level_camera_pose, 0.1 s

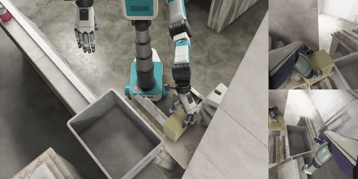R -223 782 671, 0 100 0, -7 0 -100, 93, tips 15 -10 122, 21 103 119, 4 105 123, -13 105 119, -28 101 98. L 117 1056 421, -39 87 -31, -68 -5 73, 64, tips 15 -7 123, 21 -86 123, 4 -85 123, -12 -85 120, -28 -88 105. Camera 2361, -7 87 48, 100 8 0
R444696418500600500493500400093t500500500i500500500m500500500r500500500l500500500 L529764355461587469432495573064t500500500i500500500m500500500r500500500l500500500

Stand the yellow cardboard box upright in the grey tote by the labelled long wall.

L530763355461587469432495573049t504450483i499526498m500517497r500506500l500501500
